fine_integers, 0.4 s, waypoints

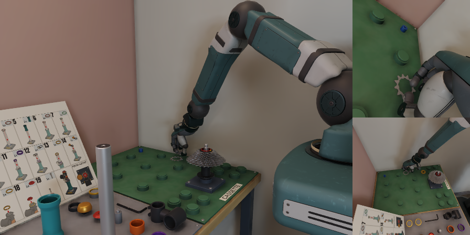R 645 -258 22, 0 0 -100, 91 -42 0, 6, tips 18 31 105, 18 60 106, 6 43 73. Base. Camera 4 632 405, 58 -79 -20, -81 -59 -1
64483,-25766,2160,26506,16855,-4,551,1756,3127,10468,1840,6009,10591,634,4348,7309,0,0,0

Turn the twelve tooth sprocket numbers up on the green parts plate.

64483,-25766,1760,26508,16851,-11,954,1739,2884,10629,1723,6406,10786,615,4318,7458,76,0,2
